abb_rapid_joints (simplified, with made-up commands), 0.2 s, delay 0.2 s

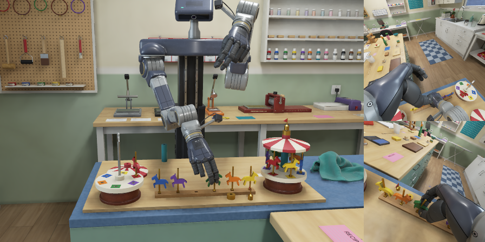R joints -21 50 19 52 -3 -58 8, 697 -22 67, 5 28 -96, 100 2 5, 11, tips 15 34 125, 24 60 126, 6 60 125, -10 40 66, -21 39 60. L joints -15 89 6 51 9 -96 27, 666 -5 434, 0 -50 -87, -100 0 0, 47, tips 15 -16 125, 24 -78 125, 7 -78 125, -10 -41 66, -21 -39 60. Torso joints 632. Base. Camera 1675 -220 470, -97 10 -21, 10 100 1
T_ROB_R: MoveAbsJ [-21.5,50.1,19.2,52.0,-3.4,-58.5,7.5], v10, fine, tool0;
T_ROB_R: g_MoveTo 11.4;
T_ROB_R: Set_thumb [14.7,33.9,124.7];
T_ROB_R: Set_index [23.8,60.4,125.5];
T_ROB_R: Set_middle [6.2,60.3,125.3];
T_ROB_R: Set_ring [-9.9,40.1,66.1];
T_ROB_R: Set_little [-21.1,38.8,60.0];
T_ROB_L: MoveAbsJ [-15.0,88.8,6.4,51.2,8.6,-95.9,27.1], v10, fine, tool0;
T_ROB_L: g_MoveTo 46.8;
T_ROB_L: Set_thumb [15.1,-16.2,124.6];
T_ROB_L: Set_index [23.6,-77.9,125.5];
T_ROB_L: Set_middle [6.8,-78.2,125.4];
T_ROB_L: Set_ring [-9.5,-40.7,66.1];
T_ROB_L: Set_little [-21.3,-39.5,60.0];
Set_torso [632.2];
Set_base [0.0,0.0,0.0];

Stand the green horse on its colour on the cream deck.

T_ROB_R: g_MoveTo 0.0;
T_ROB_R: Set_thumb [14.7,38.1,123.9];
T_ROB_R: Set_index [24.0,55.2,124.8];
T_ROB_R: Set_middle [6.2,56.3,124.6];
T_ROB_R: Set_ring [-10.0,40.2,66.1];
T_ROB_R: Set_little [-20.8,38.7,60.0];
T_ROB_L: g_MoveTo 47.2;
T_ROB_L: Set_thumb [15.2,-15.9,124.6];
T_ROB_L: Set_index [23.6,-77.6,125.6];
T_ROB_L: Set_middle [6.8,-78.4,125.4];
T_ROB_L: Set_ring [-9.9,-40.4,65.9];
T_ROB_L: Set_little [-21.1,-39.5,60.1];
Set_base [-0.2,-0.2,0.0];
